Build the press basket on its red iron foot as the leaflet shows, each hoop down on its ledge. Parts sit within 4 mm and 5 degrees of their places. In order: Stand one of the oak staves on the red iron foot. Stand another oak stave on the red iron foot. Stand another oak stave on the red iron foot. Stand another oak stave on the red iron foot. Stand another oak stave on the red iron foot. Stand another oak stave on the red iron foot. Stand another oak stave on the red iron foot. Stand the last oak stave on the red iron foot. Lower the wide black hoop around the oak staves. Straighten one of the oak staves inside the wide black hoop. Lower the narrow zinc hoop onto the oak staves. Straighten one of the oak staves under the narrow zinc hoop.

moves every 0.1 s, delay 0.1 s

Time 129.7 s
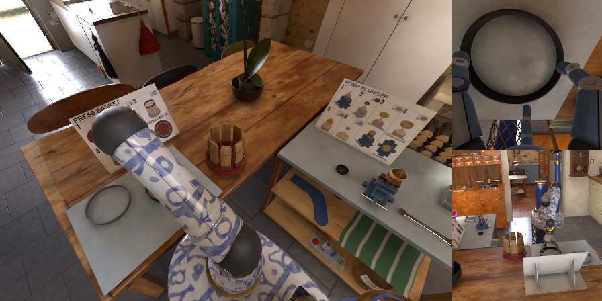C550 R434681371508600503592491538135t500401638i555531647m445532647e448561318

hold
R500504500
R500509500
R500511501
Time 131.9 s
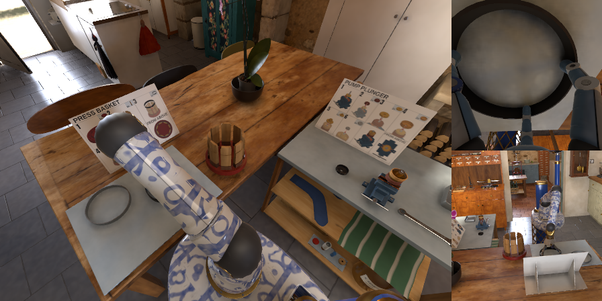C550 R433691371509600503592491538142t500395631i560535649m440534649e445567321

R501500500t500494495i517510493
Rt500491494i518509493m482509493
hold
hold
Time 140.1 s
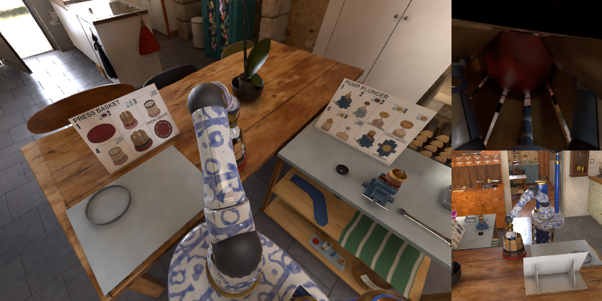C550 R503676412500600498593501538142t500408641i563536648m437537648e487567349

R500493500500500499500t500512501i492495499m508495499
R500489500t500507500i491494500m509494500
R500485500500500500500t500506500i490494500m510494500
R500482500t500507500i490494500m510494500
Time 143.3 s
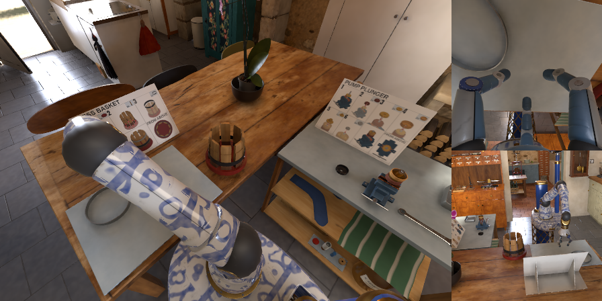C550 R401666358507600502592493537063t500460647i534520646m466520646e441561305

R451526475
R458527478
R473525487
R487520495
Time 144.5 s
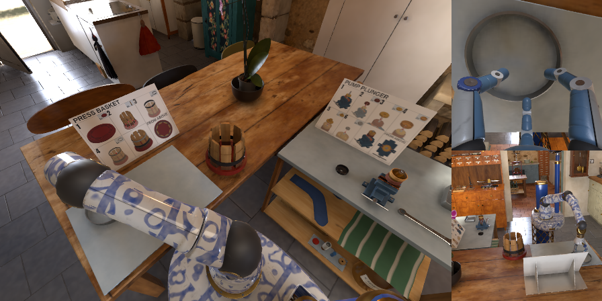C550 R376682346507600502592493538074t500454647i539522647m461522647e428581302

Rt500483499i511507500
Rt500487499
Rt500489499m498501500
Rt500492500i501500500
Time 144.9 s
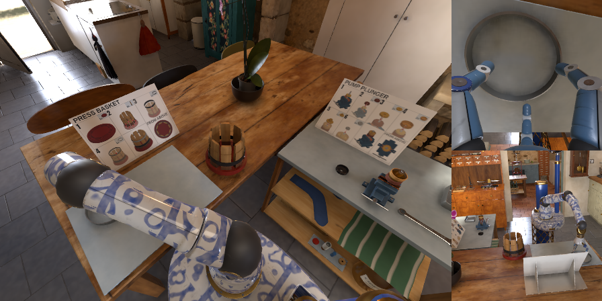C550 R376682346507600502592493538111t500431646i552531647m448530647e428581302

Rt500493500
Rt500493499
Rt500492498
Rt500492498
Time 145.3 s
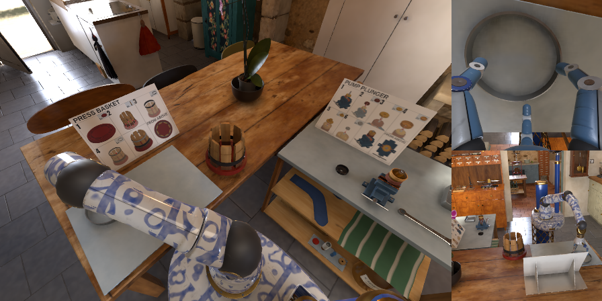C550 R376682346507600502592493538119t500420645i553531647m447531647e428581302

Rt500493498
R502499501t500507502i499499500m502499500
R508497504500498500500t500523503i494496500m507496500
R515494507500494500500t500523503i491495500m510494500
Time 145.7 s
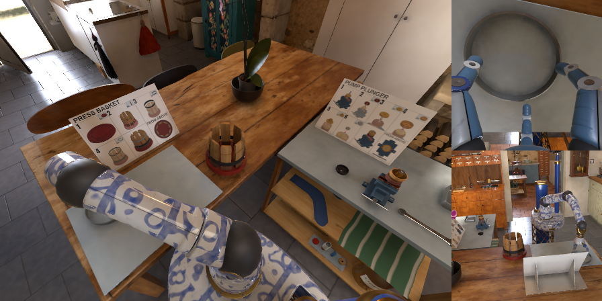C550 R377682346507600502592493539118t500420645i552530647m448530647e428581302

R523489510500487500500t500516501i490495500m510494500
R530485513500481500500t500509500i490495500m510494500
R533482515500474500500t500507500i490494500m510494500
R534480516499469500500t500508500i490494500m510494500
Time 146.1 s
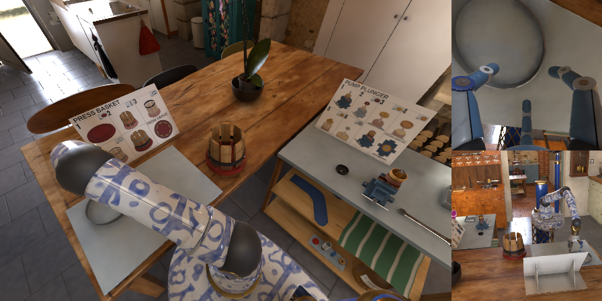C550 R389676352505600504577493563082t500443647i539523647m462522647e436568305

R533480515499466500500t500510500i490494500m511494500
R532481514499466499500t500510500i489494500m510494500
R532482514499466499500t500511500i495497500m505497500
R532483515499466499500t500512500i495497500m504498500
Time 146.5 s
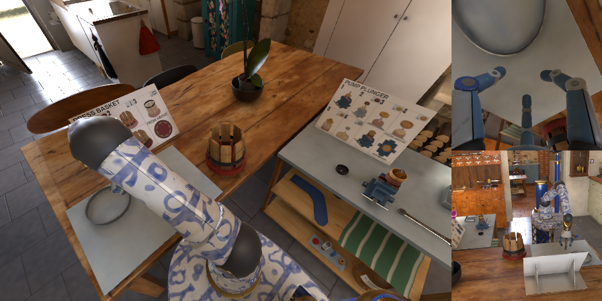C550 R402669358503600505542494590058t500454647i528517647m472516647e444559309

R533483515499467499500t500513500
R534484516498467500500t500503499i497498499m502499499
R535484516498466500500t500508497i489494496m511494496
R536484517499466499500t500504500i500500499m500499500
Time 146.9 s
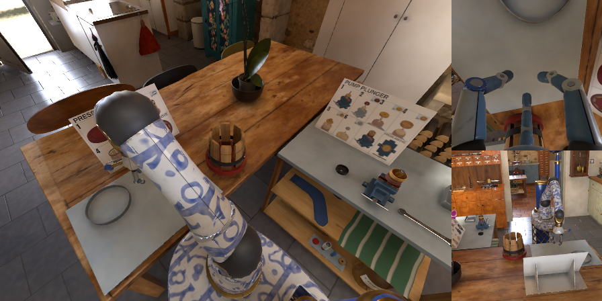C550 R418661365500600504486496599042t500466646i523513646m477513646e461549315

R536484516499466499500i502501501m498501501
R536485516499466499500t500500501i502501501m498501501
R537484517499466499500t500502500i502501501m498502501
R537484517499467499500
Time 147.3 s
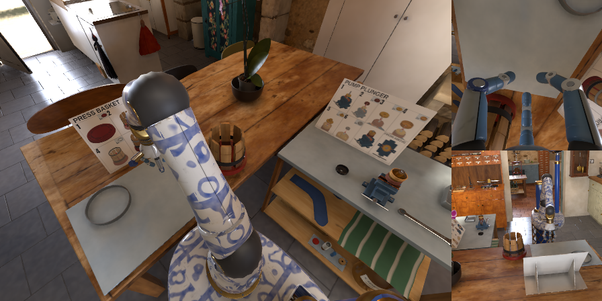C550 R434654372499600503439497579040t500470647i523514646m477514646e474543319

R537485517499467499500
R536486517499466499500
R537487517499466499500
R537487517500466499500
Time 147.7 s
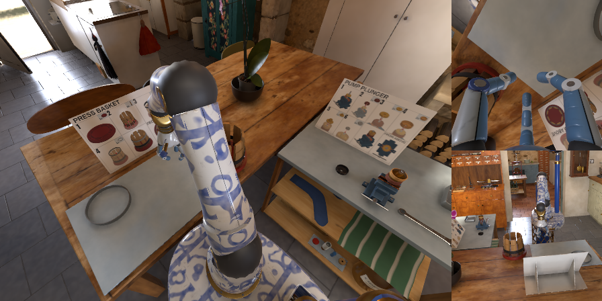C550 R450648379499600502408499540041t500471647i524514647m475515647e485541321

R537488516500466499500
R536490517500466499500
R537491518500466499500
R537492518500466499500
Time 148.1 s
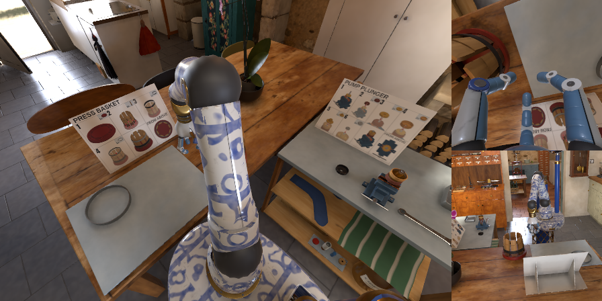C550 R464644386500600501400500496041t500471647i524514647m475515647e492540322

R536494516500466499500
R535496516500467499500
R530499514500470499500
R524502512500474499500
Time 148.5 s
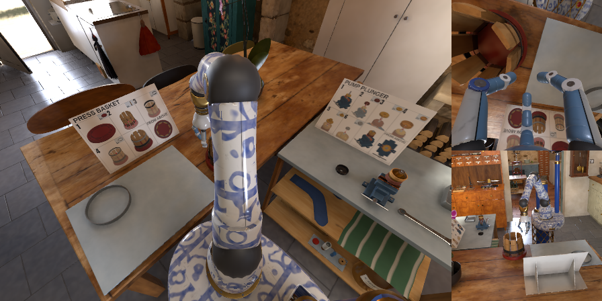C550 R481641393500600500417500444041t500471647i524514647m475515647e502541325

R515505507500482499500
R507507503500489499500
R503506501
R501502500501499500500
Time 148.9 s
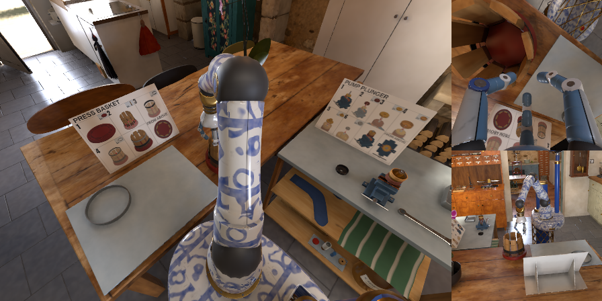C550 R485644395502600500429501429041t500471647i524514647m475515647e504542327

hold
hold
R500507501
R500514502
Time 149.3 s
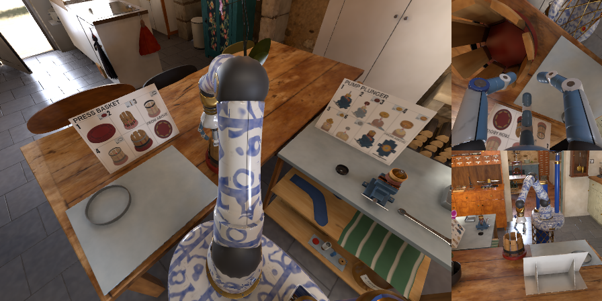C550 R486645396501600500429501429041t500471647i524514647m475515647e504543328

R500517502
R500518501
R500518500
R500516500
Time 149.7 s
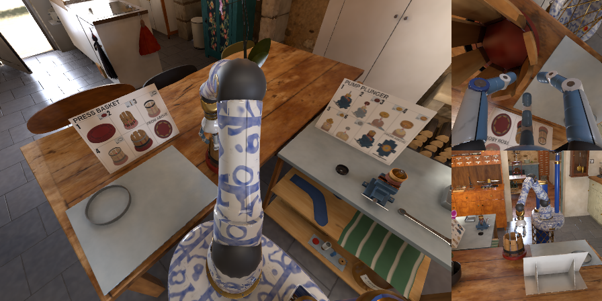C550 R485652396501600500429501429041t500471647i524514647m475515647e504545331

R500509500500500500500
hold
hold
Rt500503500i498499500m503498500
Rt500508500i493496500m508495500
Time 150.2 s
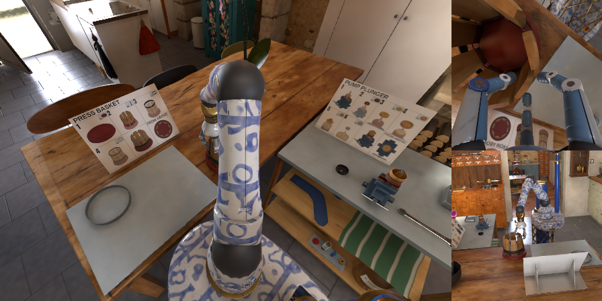C550 R485655396501600500429501429041t500471647i524514647m475515647e504546333

Rt500505500i497498500m503498500
Rt500504499i494496498m506496498
Rt500502500i498499500m503498500
Rt500504500i496498500m504497500
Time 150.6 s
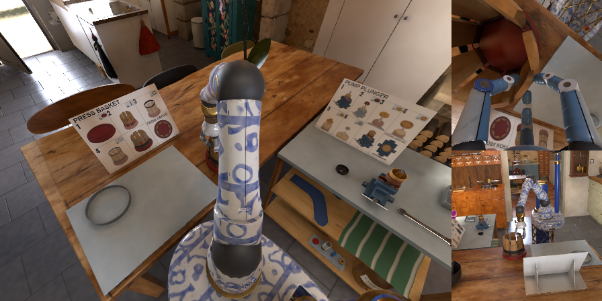C550 R485655396501600500429501429027t500478646i519511646m482511646e504546333

hold
Rt500501500i499499500m502499499
Rt500504498i495497497m506496497
Rt500507497i491495496m510494495
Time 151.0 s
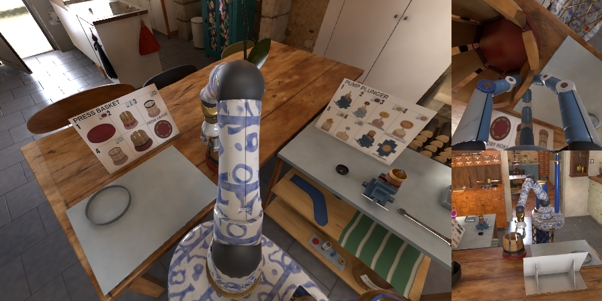C550 R485655396501600500429501429020t500482646i516509646m485509646e504546333

Rt500508497i490494495m511494495
Rt500508497i494495497m507495496
Ri497495498m504494497
Rt500509496i498495499m502494498
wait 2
Ri499494498m501493498
R498500498
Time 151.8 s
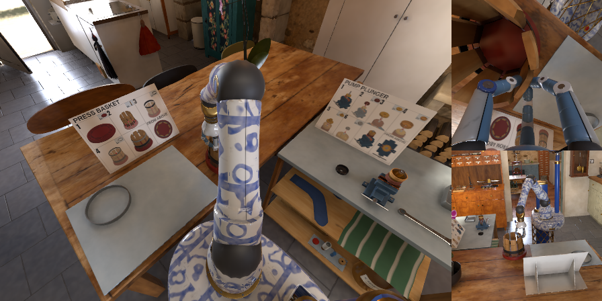C550 R485655396501600500429501429012t500482646i510507644m491507644e504546333

R496500497t500508496
R496500498
R498500499
Ri500495499m500493499
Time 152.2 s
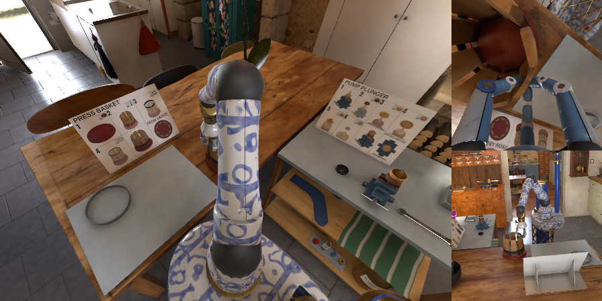C550 R484655395501600500429501430012t500482646i510507644m491507644e504546332

hold
Rt500507497i500496499m501496499
Rt500502499i500499499m500498499
Rt500499500i500501500m500501500
Rt500499500i501501500m499501500
Rt500499500i502501500m498501500
Rt500498500i503501500m497501500
Rt500494500i507503501m492503501
Rt500491500i511505502m488506502
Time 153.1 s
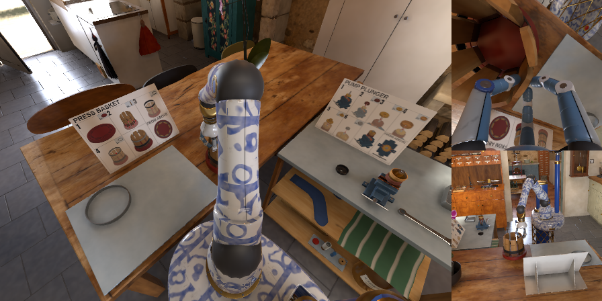C550 R484655395501600500429501429021t500477646i514509644m487509645e504546332

Rt500494500i510505502m489505502
Rm492504501
Ri504502501
hold
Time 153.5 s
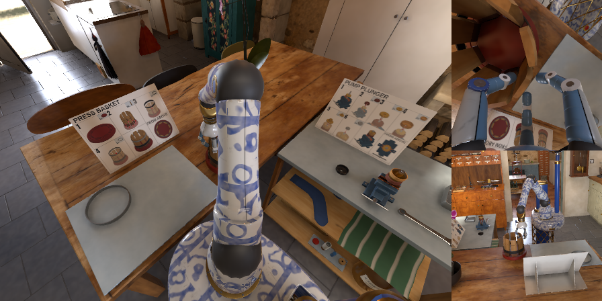C550 R484655395501600500429501429039t500471646i523514646m477514646e504546332

hold
Rm499500500
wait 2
R500498500
R500493500
R500486500
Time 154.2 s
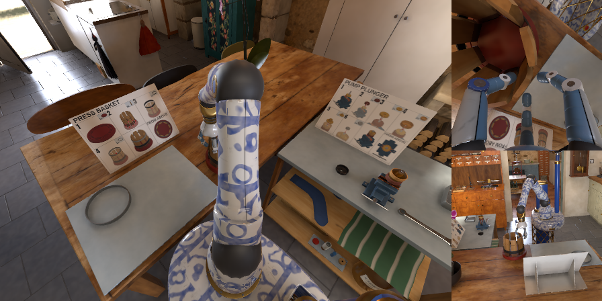C550 R484655395501600500429501429042t500471646i525514647m475515646e504546332

R500482500
R500481500
R500482500
R500485500
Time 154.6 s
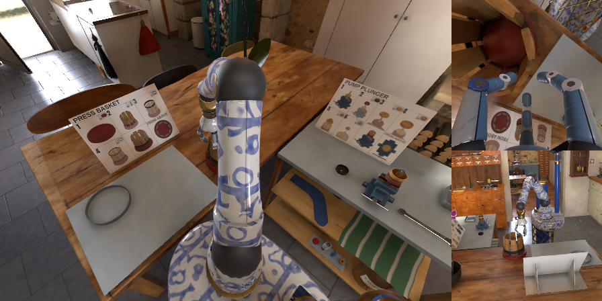C550 R484647395501600500429501429042t500471646i525514647m475515646e504544329

R500491500
hold
hold
hold
R492498496500501500500
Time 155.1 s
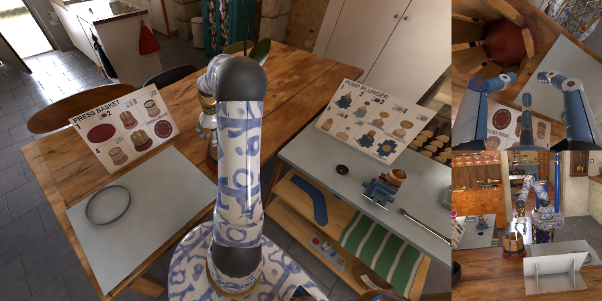C550 R484644395501600500429501430042t500471646i525514647m475515646e504542327

R482495491501502500500
R470490485501503499500
R459487480501504499500
R450489476501504499500
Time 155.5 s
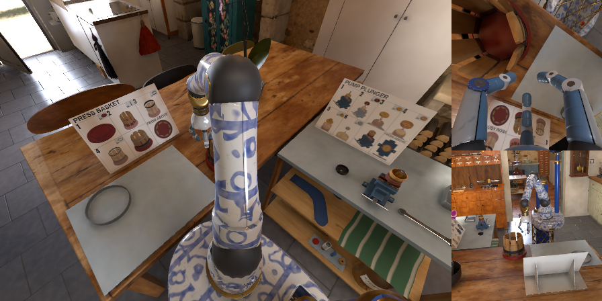C550 R474641390502600502427503432042t500471646i525514647m475515646e501541324

R445494474500505499500
R443502474500505500500
R444510474500505501500
R446518474499505502500
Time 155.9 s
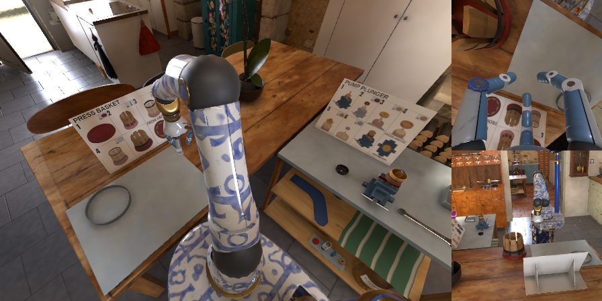C550 R451640380503600503422504438042t500471646i525514647m475515646e492539320

R446522475498505502500
R447524476498504502500
R448526477499504503500
R448525477499505503500
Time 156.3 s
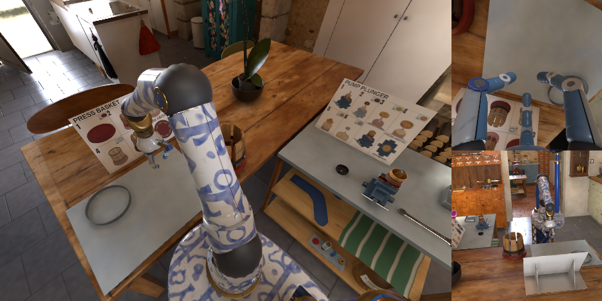C550 R427650369501600501418501443042t500471646i525514647m475515646e480544323

R447524476499505502500
R446523476499505502500
R446522476500505502500
R446521476500505502500
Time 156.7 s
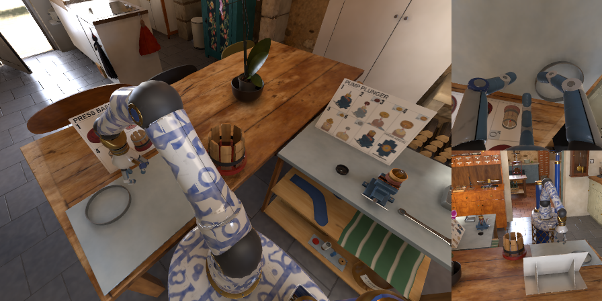C550 R404660359499600499413499450042t500471646i525514647m475515646e466552326

R446521476499505502500
R447523477499505503500
R448524478500505503500
R453526480500505502500
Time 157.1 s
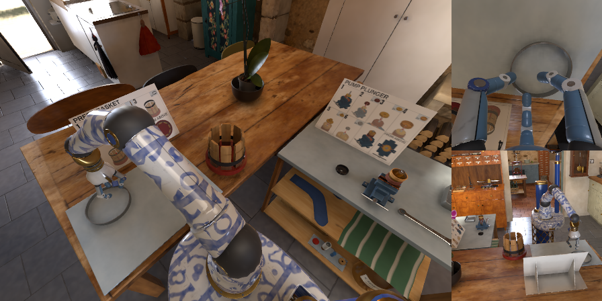C550 R380670348497600498410496457042t500471646i525514647m475515646e449565324

R461526483500504502500
R475523490
R489519496500501502500
R497511500
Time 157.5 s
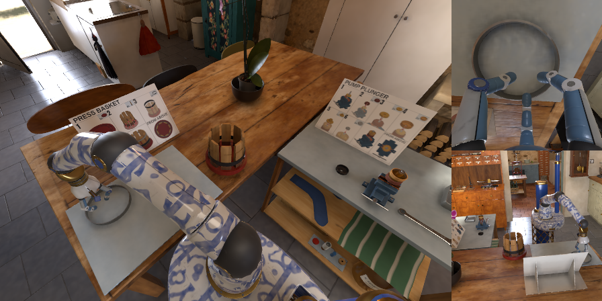C550 R366680342495600498408495461042t500471646i525514647m475515646e438579321

hold
hold
hold
hold
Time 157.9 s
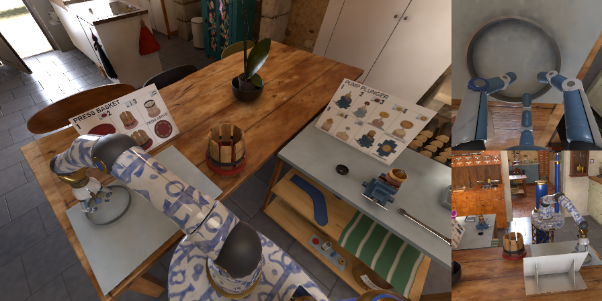C550 R366682342494600498408494462042t500471646i525514647m475515646e437581321

Rt500486500i511506500m489506500
Rt500475502i516510502m483510502
Rt500475501i517510502m483510502
Rt500475498i516509500m484509500
Rt500481498i514508498m486508498
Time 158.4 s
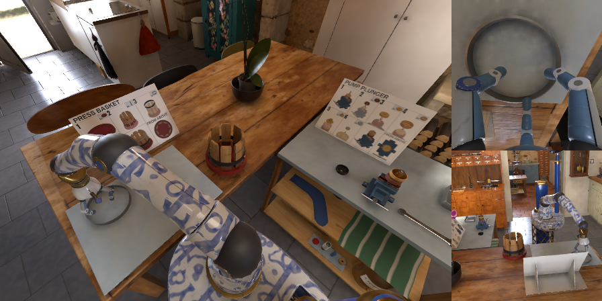C550 R366682342494600498408494462078t500449648i539523648m460523648e437581321

Rt500486499i510506498
Rt500491500
Rt500492500
Rt500492499
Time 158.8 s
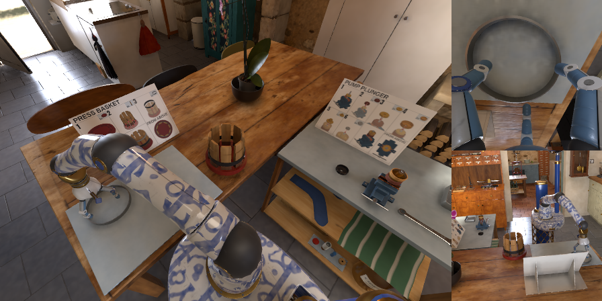C550 R366682342494600498408494462112t500428646i552530647m448530646e437581321

Rt500492498
Rt500492498i501500500
Rt500493498
R500500500t500494498
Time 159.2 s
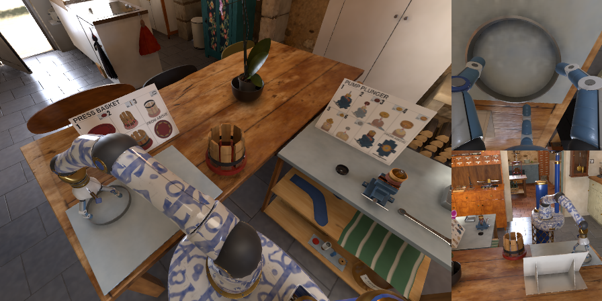C550 R366682342494600498408494462120t500418645i553531647m447531646e437581321

R500504501t500494498
R500509501
R499511501t500496498
R499511501t500496498
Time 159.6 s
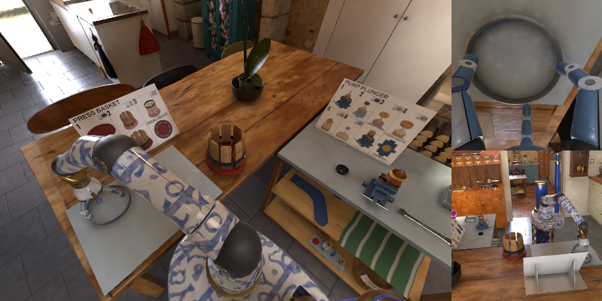C550 R366684342494600498408494462126t500410642i553530647m447531646e436582321

R500511500t500496498
R500510500
R500510500t500498499
R500510500t500498499
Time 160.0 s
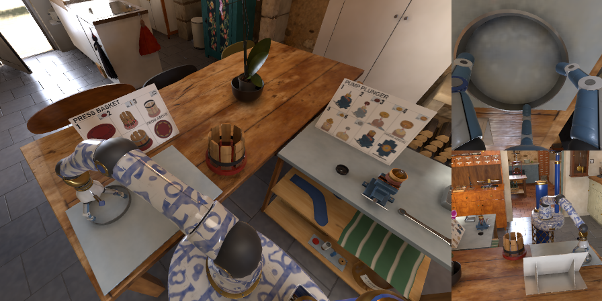C550 R365689343494600498408494462129t500406640i553530647m447531646e435586322

R500506500
hold
hold
Rt500507504i507504500m493504500
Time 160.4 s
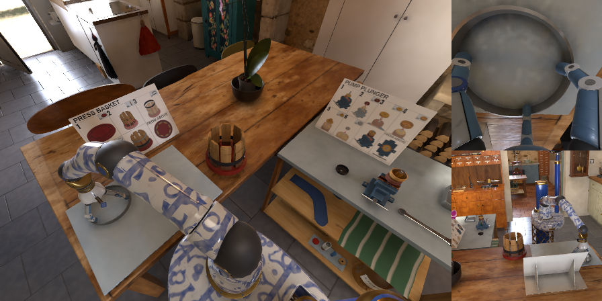C550 R365691343494600498408494462130t500404639i553530647m447531646e435587322

Rt500493496m494503501
Rt500484487i506504500m494503500
Rt500482486i506504500m494503500
Rt500487488i507505499m493505499
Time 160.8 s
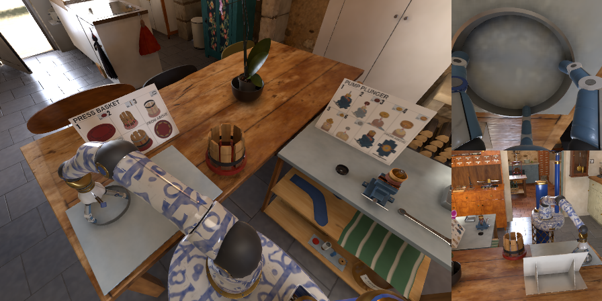C550 R365691343494600498408493462140t500400636i558532647m442532647e435587322

Rt500491492i508508499m493507499
Rt500492492i510511497m491510497
Ri513513495m488513496
Rt500489492i515514494m485514494
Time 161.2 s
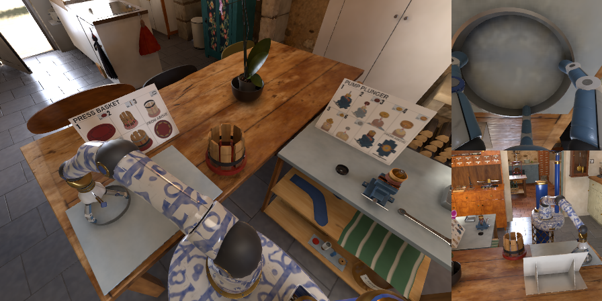C550 R365691343493600497408493462140t500401635i559533649m442534648e435587322

hold
Rt500486491i510505497m490505497
Rt500485490i515507495m486506496
Ri518508493m483507494
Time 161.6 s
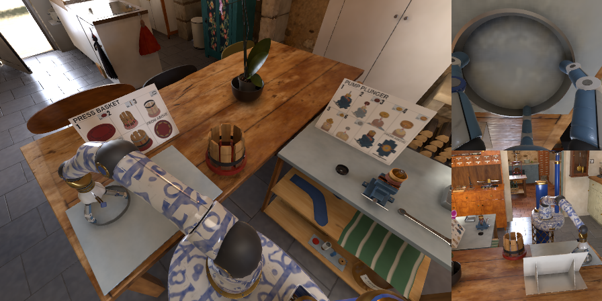C550 R365691343493600498408493462140t500400635i558533649m441533649e435587322

R501499500t500485489m482509493
R502498501i517510494m483510494
R501496501t500485489i516512494m484512494
R500493500
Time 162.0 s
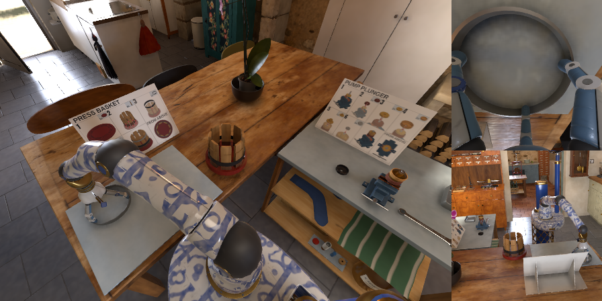C550 R366691343494600498408493462141t500399635i559531649m441531649e435587322

R500486500
R503479502
R516470508
R530465515501500498500
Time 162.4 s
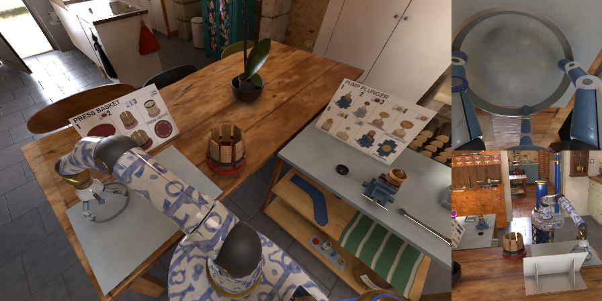C550 R367684343494600498408493462140t500399636i559531649m441531649e436583322

R543466521
R550470525501500497500
R553472527501501496500
R554474527500501496500
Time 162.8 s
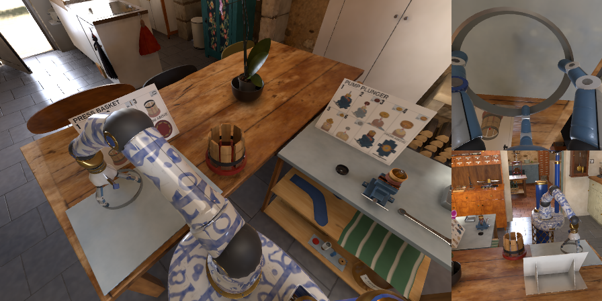C550 R386671353496600500408497462140t500399636i559531649m441531649e448567324

R554475528500500496500
R555475528501500496500
R555475527501500496500
R555476528501501496500
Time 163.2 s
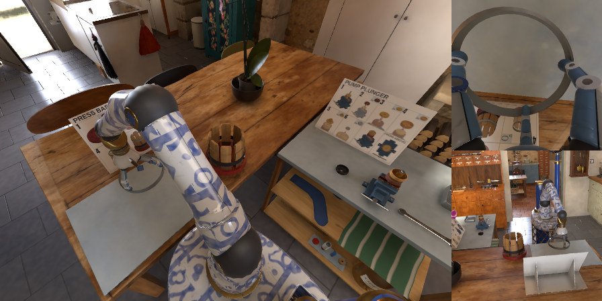C550 R412659366501600501408502462140t500399636i559531649m441531649e466552326

R555477528
R555478528500500497500
R556480528
R556482529
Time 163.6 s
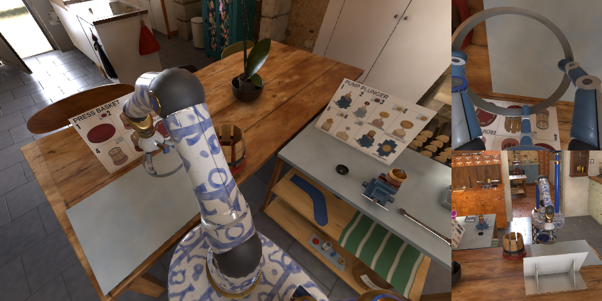C550 R436650378504600502407505462140t500399636i559531649m441531649e480545326

R556483529
R557485529
R557487529500501501500
R557489530500501502500
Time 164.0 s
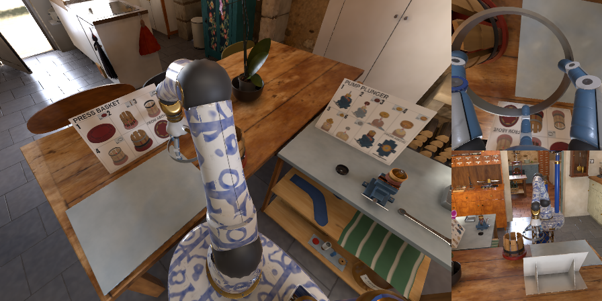C550 R458644388504600501407504462140t500399636i559531649m441531649e489543326

R558491530499500503500
R557494530498500503500
R553497528498500504500
R546500524499500504500
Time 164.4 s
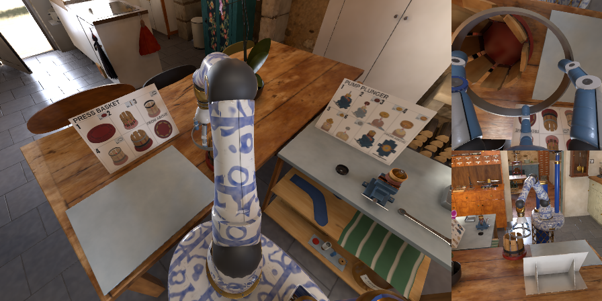C550 R482641401499600499407498462140t500399636i559531649m441531649e500545330

R533503517499500503500
R520505510
R509504505500500501500
R502501501
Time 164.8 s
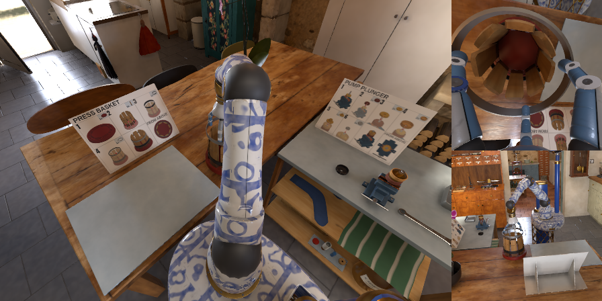C550 R495643407494600496408493462140t500399636i559531649m441531649e508549335

hold
R499499499501501499500
R500499500
hold
